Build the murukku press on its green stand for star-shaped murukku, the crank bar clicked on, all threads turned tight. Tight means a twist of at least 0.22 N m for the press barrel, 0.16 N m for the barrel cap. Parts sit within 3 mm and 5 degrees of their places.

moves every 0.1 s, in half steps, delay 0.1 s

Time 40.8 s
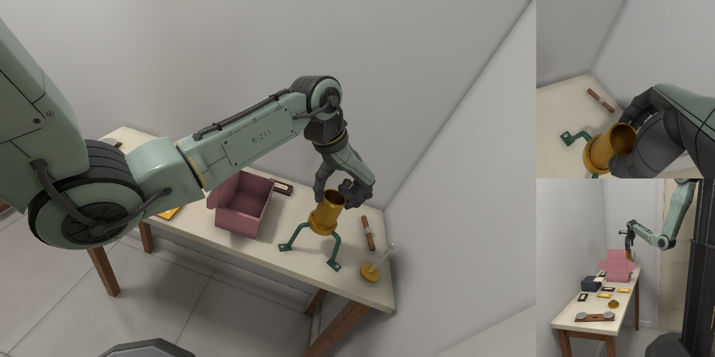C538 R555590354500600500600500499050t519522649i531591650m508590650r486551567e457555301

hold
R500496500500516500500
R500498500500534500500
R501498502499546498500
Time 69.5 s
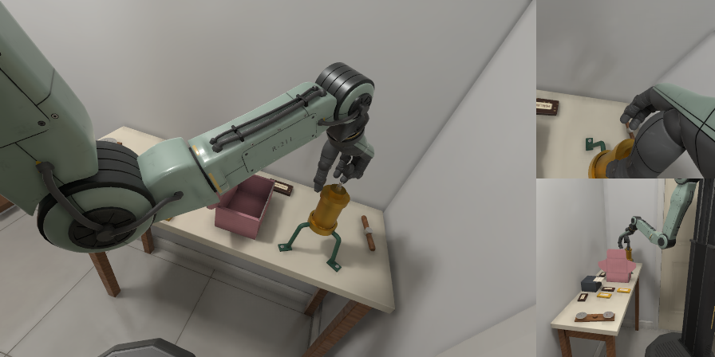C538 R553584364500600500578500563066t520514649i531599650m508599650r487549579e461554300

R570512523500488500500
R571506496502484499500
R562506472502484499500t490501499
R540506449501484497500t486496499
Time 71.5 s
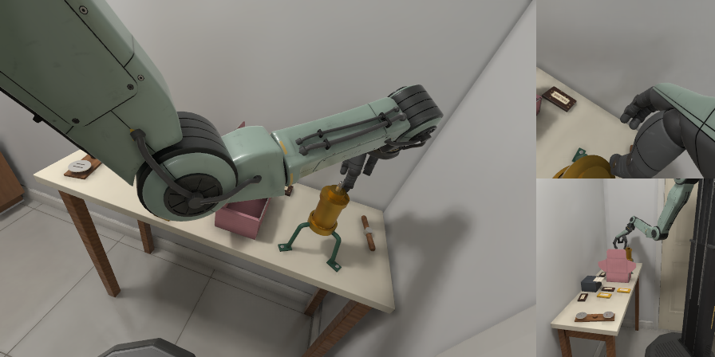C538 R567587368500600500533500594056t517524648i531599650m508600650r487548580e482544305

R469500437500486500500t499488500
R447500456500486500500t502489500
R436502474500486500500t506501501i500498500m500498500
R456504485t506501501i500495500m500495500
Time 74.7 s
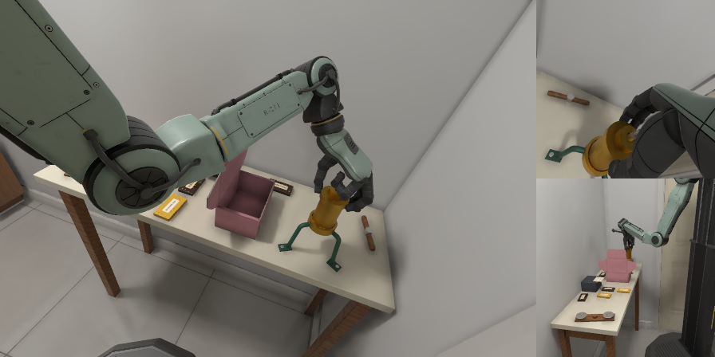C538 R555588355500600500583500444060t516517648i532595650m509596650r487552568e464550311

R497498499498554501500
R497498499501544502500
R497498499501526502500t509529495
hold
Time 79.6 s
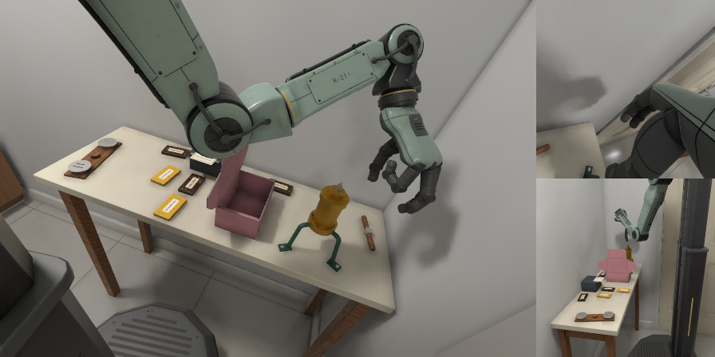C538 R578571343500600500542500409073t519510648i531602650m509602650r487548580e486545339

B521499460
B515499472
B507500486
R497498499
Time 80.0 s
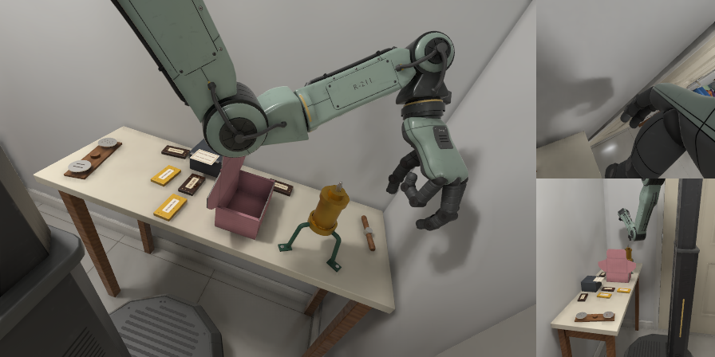C538 R584571335500600500532500405073t519510648i531602650m509602650r487548580e492545341

hold
hold
hold
R502502504
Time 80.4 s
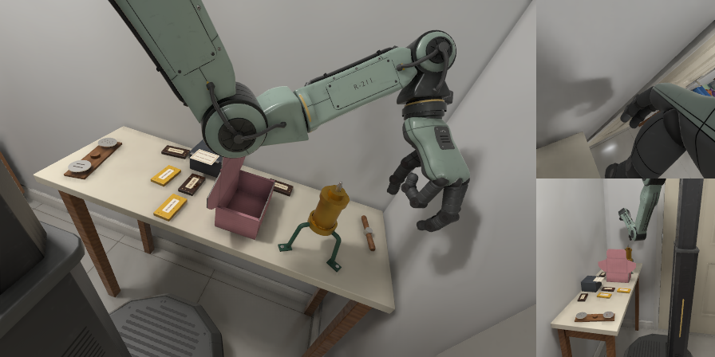C538 R583570335500600500532500405073t519510648i531602650m509602650r487548580e492545342

hold
hold
R499500498t500501501
R502508505t500505501i500497500m499496500
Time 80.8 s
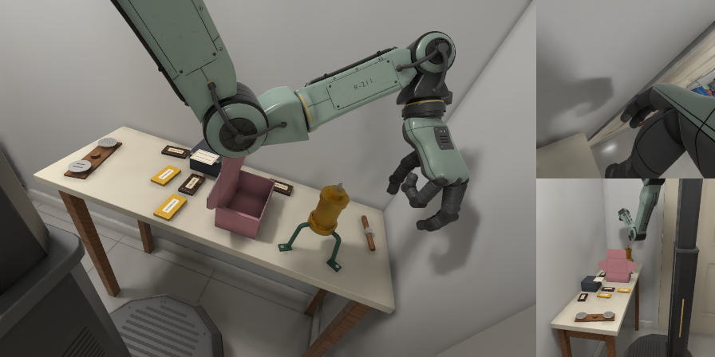C538 R583571335500600500532500405073t519510648i531602650m509602650r487548580e492545342

R507520515500496500500t501508500i500494500m499492500
R512538527499488503500t500510500i500490500m500490500
R515556537499476503500t500510500i500489500m500489500
R517572547497458503500t500510500i500489500m500489500
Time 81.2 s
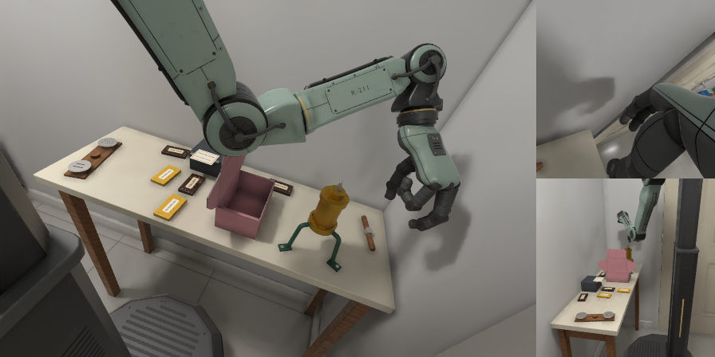C538 R585577339499600499538500407056t519519649i531594650m508594650r487548580e492545342

R518582553497444503500t500509500i500494500m500495500
R518584560497438503500t500503500i500494500m500495500
R520584563495434504500t500503500m500497500
R525584565495432504500t500505499i499495499m500495499r500500499
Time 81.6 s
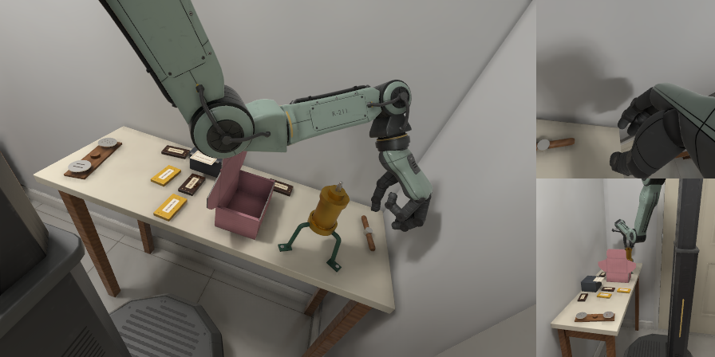C538 R589595351495600495573500432038t519527649i531584650m508585650r487548580e487548343

R527584565495434502500t500501500i500499500m500498500r500501500
R532576560496440500500t500501500r500501500
R534566555496446500500t500499500i500501500m500501500r500500501
R534552542497462499500
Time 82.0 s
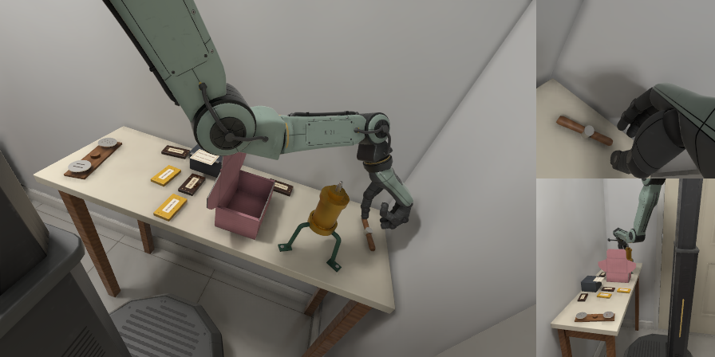C538 R596613365496599488596501473034t519530649i531583650m508582650r487549580e487547345

R531540530499478498500
R523530516501488497500
R514522507
R507514501
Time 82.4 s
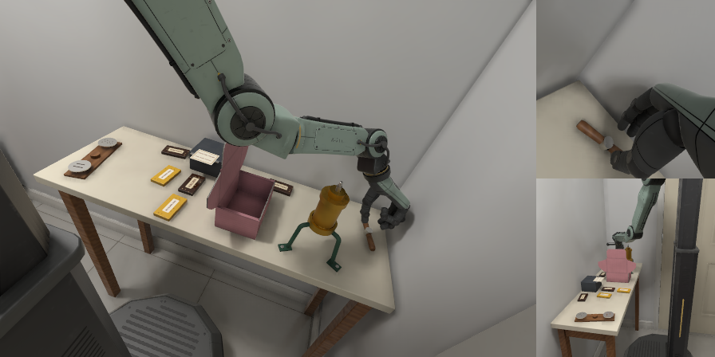C538 R602622370498599486599500489034t519530649i531583650m508583650r487548580e494543348

R503508501
R500504500
hold
hold
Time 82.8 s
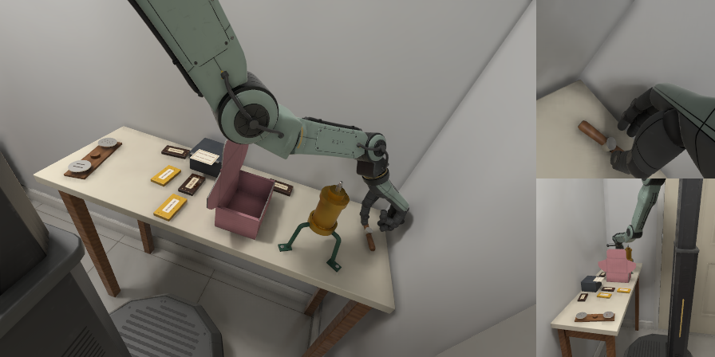C538 R602623371498599486599500488034t519530649i531583650m508583650r487548580e496542348

R500508500
R501516502500498500500
R501524502
R501532502
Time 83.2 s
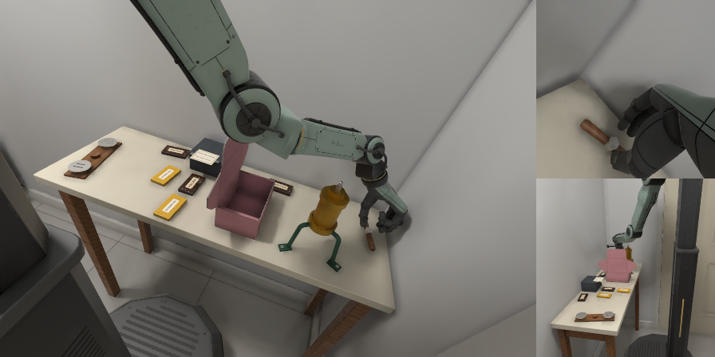C538 R603626371499599486599500489034t519530649i531583650m508583650r487548580e496541348

R498530501
R500520500t500502500i500499500m500499500
R500514500t500505500i500495500m500495500
R500510500t500509500i500492500m500492500
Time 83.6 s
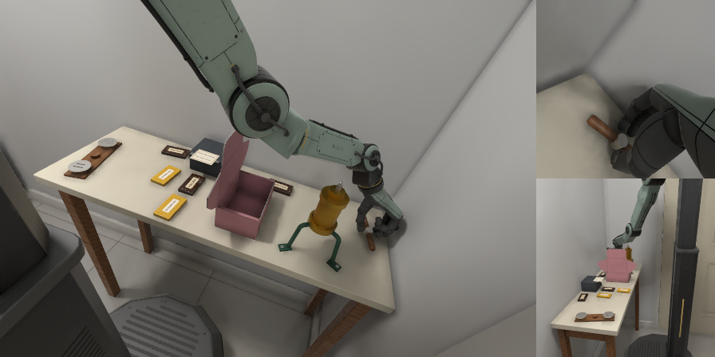C538 R603632371498599486599500489033t520530649i531582650m508582650r487548580e499539350

R500506500t500511500i500490500m500490500
Rt500504500i500495500m500496500
Rt500506498i500497499m500497499r500500498
Rt501514495i499493497m500495497r500500496
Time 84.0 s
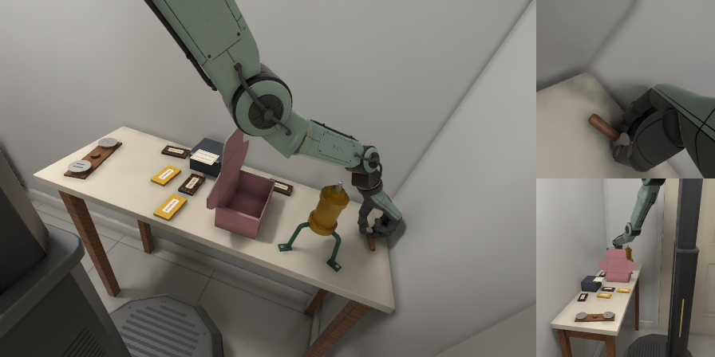C538 R603633371499599486599500489017t519538649i531574650m508574650r487548580e500538350

Rt503523491i498489496m499490495
Ri498488496r500500496
Rm499490496r500500497
Rt502520493i498487496r500500497
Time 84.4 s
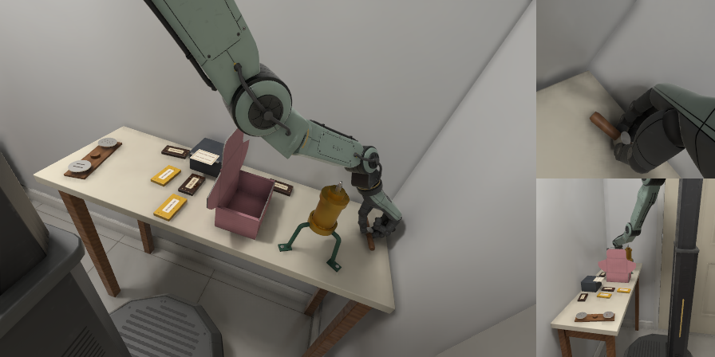C538 R603633371499599486599500489012t520542647i531574650m508573649r487548575e500538350

Rr500500497
Rt502517494i498489496m500492497r500501497
Rt502513496i499491497m500494498r500501497
R500496500r500501497
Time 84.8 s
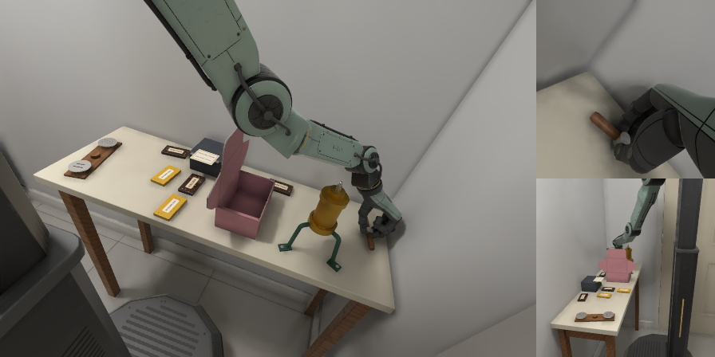C538 R603633371499599486599500489012t519541647i530574650m508572649r487549571e500538350

R500492500r500501497
R500484500
R498476501
R492464501r500502499
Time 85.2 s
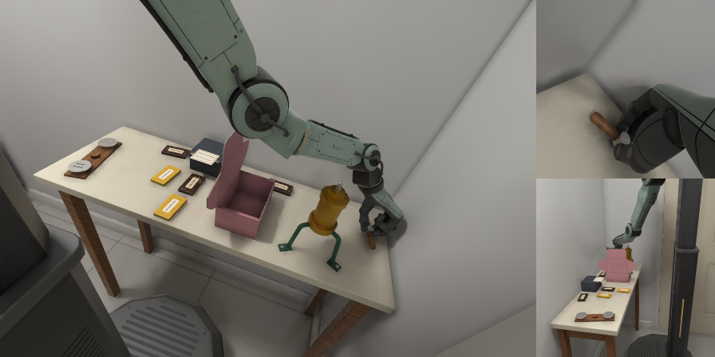C538 R603630371499599486599500489013t520541647i531574650m508572649r487550568e499539349

R486454502t501515496i498490497
R477446502t502517495i498489497m500492497
R469442499t502520493i498488496m500491496
R464438499t502521493i498487496
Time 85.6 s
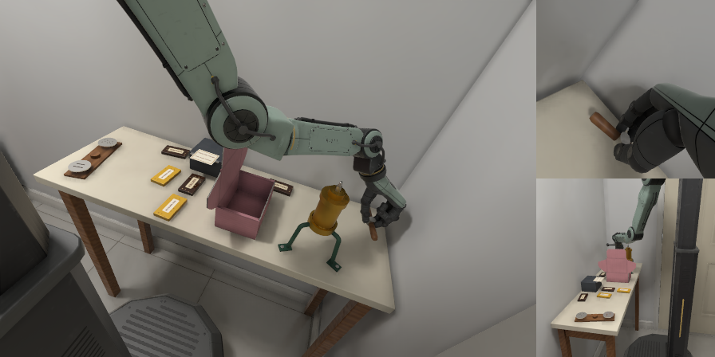C538 R599620371499599486599500489013t520541648i531574650m508572649r487552567e492544347

R459432497499502498500
R455428492
R450426487500500500500
R445422481500500500500
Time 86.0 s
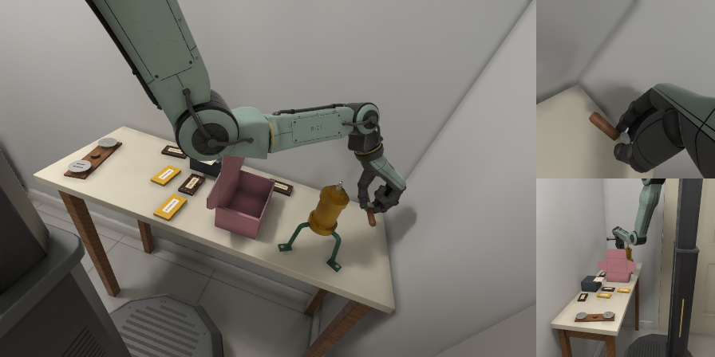C538 R589604370501599487599498489012t519542648i531573650m508572649r487552567e480550344

R439418477499500498500
R435414472499500498500
R429412469499502498500
R427416465
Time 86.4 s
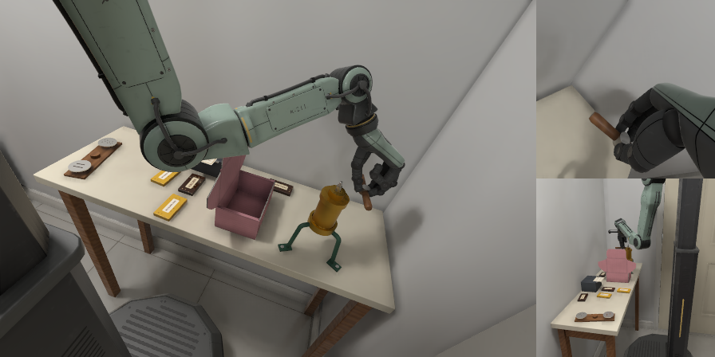C538 R575585365503599487599495489012t519542648i531573650m508572649r487552567e469555339

R426422463
R434436466500500500500
R445458470
R457482478
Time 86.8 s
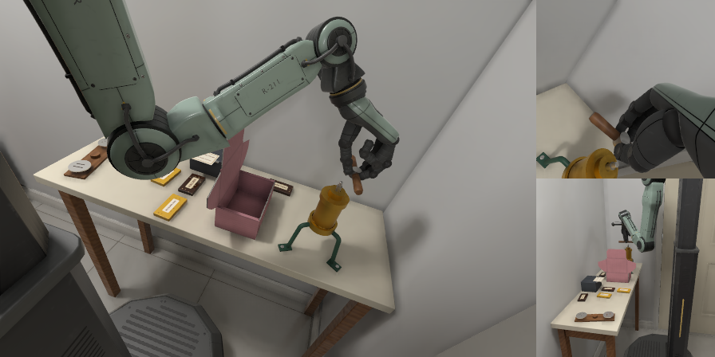C538 R560569357505599488599494489012t519542648i531573650m508572649r487552567e459557335

R473502488t503520493i497487495
R487512495
R497514497
R499510498
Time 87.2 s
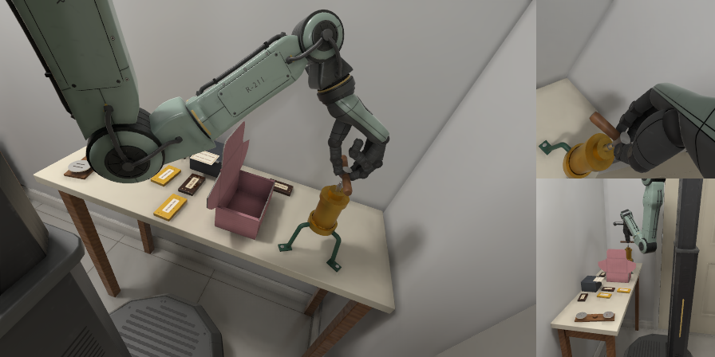C538 R554570355504599487599494488012t519541648i530574650m508572649r487552567e453558332

hold
R500500500
hold
hold
R502506499
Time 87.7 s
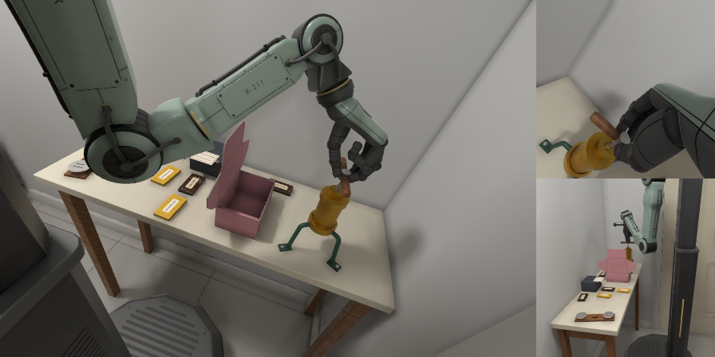C538 R554571354504599487599495488012t519541648i530574650m508572649r487552567e453558332

R502510499499500498500
R500512500
R498510501
hold
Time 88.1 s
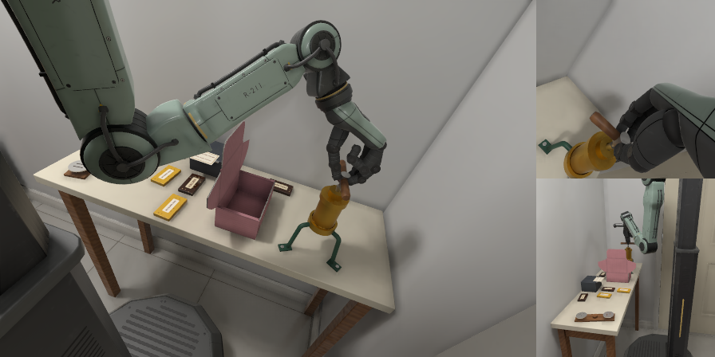C538 R554573354505599487599494488012t519541648i530574650m508572649r487552567e452558332

hold
R500500500
hold
R500502500t504524491i498484494m499489495
R500506500t505530487i497481492m499486493
R500512500t505531486
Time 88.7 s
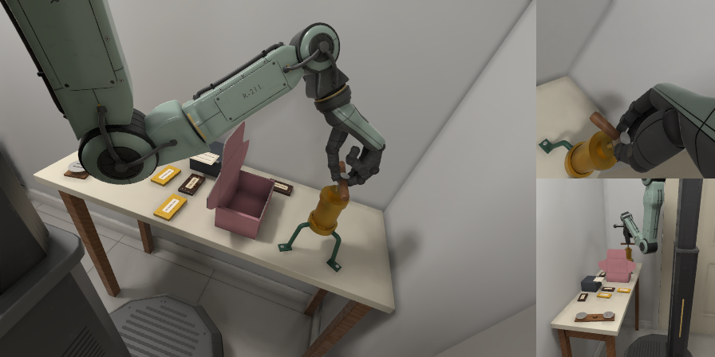C538 R554574354505599487599494488012t519542648i530573650m508572649r487552567e451558332

R500514500t505530488i497481493m499486494
R500514500t503523492i498484495m499490496
R500514500t503522492
R500520500t504526490i497483494m499489495
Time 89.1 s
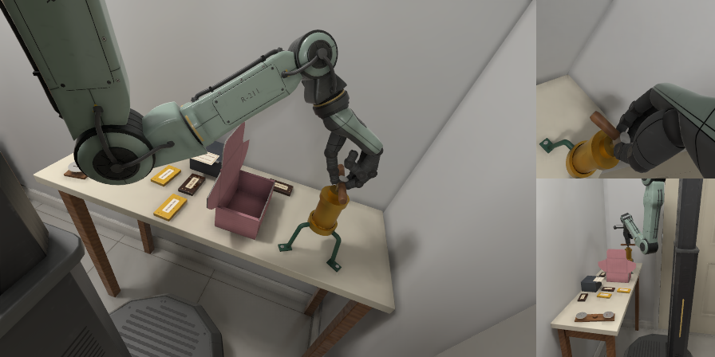C538 R554576354505599487599493488012t520542648i531573650m508571649r487552567e450558331

R500522500t504530488i497481493m499487495
R500522500t505534485i497480492m499486494
R500522500t505535485i498482494
hold
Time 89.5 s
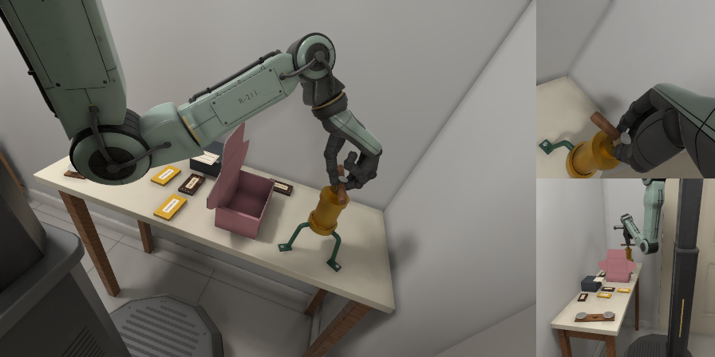C538 R555576354506599487599492488011t518541648i530572649m507570648r487552567e449558331

R498514501
R498502501
R500490500
R500476500
R498468501
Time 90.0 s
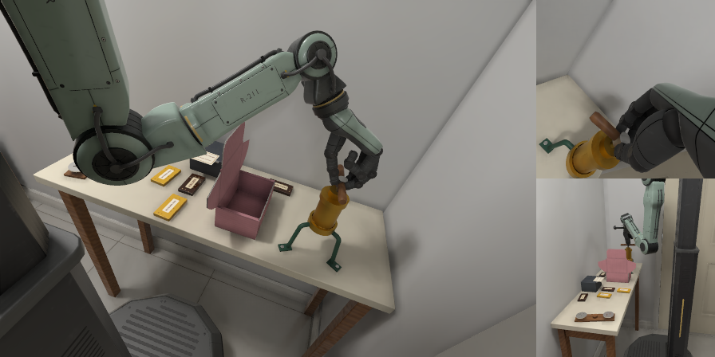C538 R555576354505599487599494488011t519541648i531573650m507570648r487552567e450559331

R497470499
Ri497481492m500485493
R500492500
hold
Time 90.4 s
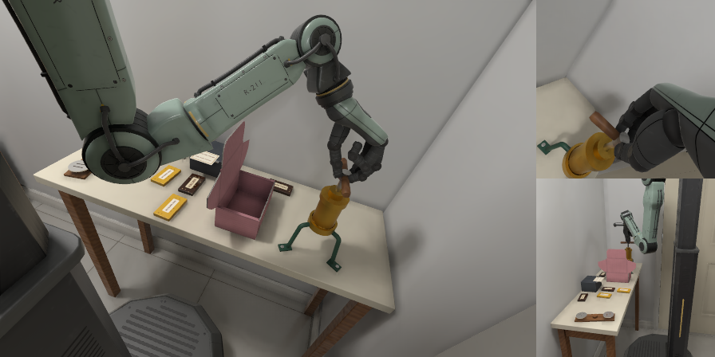C538 R554571354505599487599493488011t519542648i531573650m508570648r487552567e452558332

hold
R498508501
R498518501
R498520501
